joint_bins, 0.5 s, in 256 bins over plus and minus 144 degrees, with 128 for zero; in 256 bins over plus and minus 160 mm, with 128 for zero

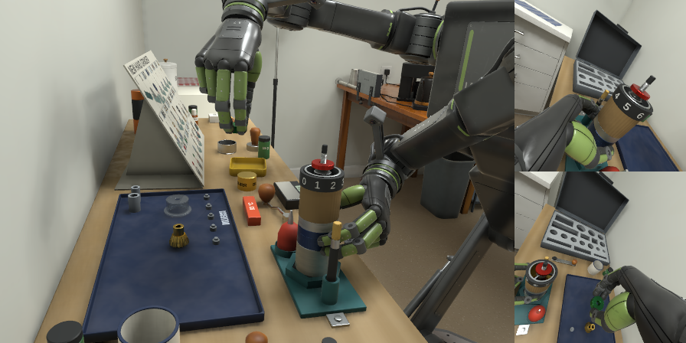R joints 102 30 -93 78 97 -58 5, 596 -77 220, 0 0 -100, 72 69 0, 19, tips 15 30 124, 24 63 125, 7 65 125, -10 43 56, -22 42 51. L joints 90 -1 -127 102 31 -109 -144, 520 25 73, 90 -23 -38, -24 -97 0, 47, tips 15 -16 124, 23 -78 125, 6 -78 125, -10 -42 56, -22 -42 51. Torso joints 368. Base. Camera 859 405 350, -49 -80 -35, -86 51 3

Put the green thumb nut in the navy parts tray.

124 129 124 118 124 134 132 12 128 129 128 128 128 128 128 128 128 128 128 128 128 128 128 128 128 128 128 128 128 128 86 129 127 128 128 128 128 128 128 128 128 128 128 128 128 128 128 128 128 128
